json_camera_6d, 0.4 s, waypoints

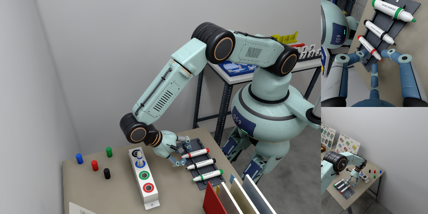R 83 170 924, 65 42 63, -68 68 25, 37, tips 0 -27 147, 23 14 147, -23 13 147. Base. Camera 759, 0 -77 -63
{"arm": {"position": [0.083, 0.170, 0.924], "rotation": [0.321, 0.597, -0.735, -0.685, 0.683, 0.254], "gripper": 0.037, "thumb": [0.000, -0.027, 0.147], "index": [0.023, 0.014, 0.147], "middle": [-0.023, 0.013, 0.147]}, "base": [0.000, 0.000, 0.000]}

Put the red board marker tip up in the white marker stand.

{"arm": {"position": [0.096, 0.179, 0.938], "rotation": [0.322, 0.599, -0.734, -0.691, 0.678, 0.251], "gripper": 0.021, "thumb": [0.000, -0.016, 0.147], "index": [0.015, 0.009, 0.147], "middle": [-0.016, 0.009, 0.147]}, "base": [0.000, 0.000, 0.000]}
